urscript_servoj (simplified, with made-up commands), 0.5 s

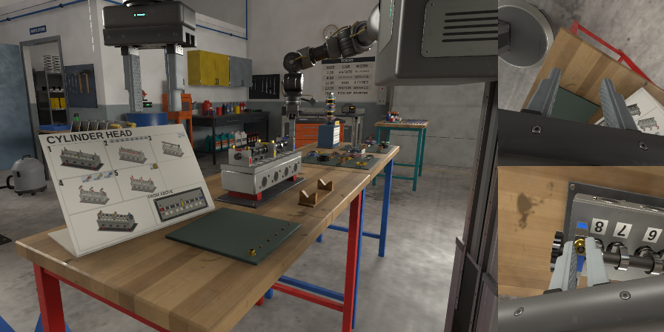R joints 87 77 -104 76 -74 3 81, 403 -668 190, 0 0 -100, -13 99 0, 12. L joints 119 40 -119 124 -71 13 -97, 447 280 335, 0 1 -100, 100 5 0, 48. Torso joints 935. Base. Camera 196 679 343, 27 -94 -21, -96 -28 0
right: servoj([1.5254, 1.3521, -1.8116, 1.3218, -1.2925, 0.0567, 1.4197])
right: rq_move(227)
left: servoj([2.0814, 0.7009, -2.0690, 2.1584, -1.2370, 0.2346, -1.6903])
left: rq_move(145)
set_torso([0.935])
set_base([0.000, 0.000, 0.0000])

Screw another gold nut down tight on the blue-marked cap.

right: servoj([1.4855, 1.3538, -1.7554, 1.3143, -1.3063, 0.0497, 2.5906])
right: rq_move(255)
left: servoj([2.0826, 0.7008, -2.0686, 2.1578, -1.2377, 0.2365, -1.6906])
set_base([0.000, 0.000, -0.0001])
